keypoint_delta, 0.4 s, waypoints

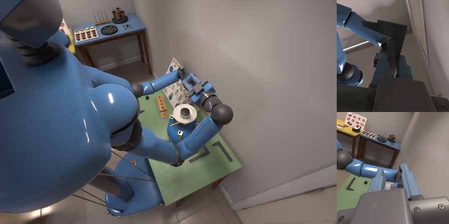R 72 469 518, -44 6 89, 75 -51 41, 32. L 133 606 597, 33 -26 -91, 75 -51 42, 19. Base. Camera 1046, -3 80 59, 100 4 0

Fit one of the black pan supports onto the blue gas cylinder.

R502504504501505500501505501 L496496500490501496505491503 B500500500
